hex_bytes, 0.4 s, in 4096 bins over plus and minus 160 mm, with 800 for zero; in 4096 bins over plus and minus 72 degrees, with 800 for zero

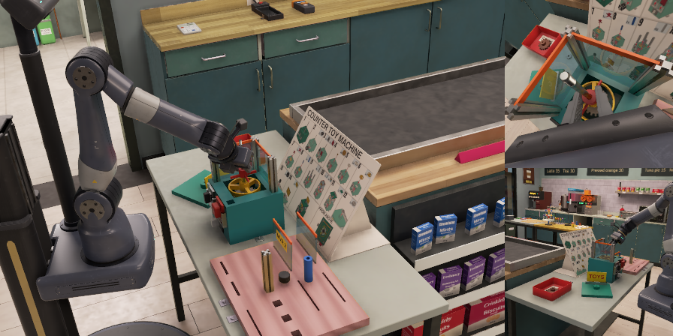R -86 834 1463, 27 75 60, 91 0 -41, 25. Base. Camera 1805, -4 50 87, 100 7 0

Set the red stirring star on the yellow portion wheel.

7688048A9800800800FBF800800800
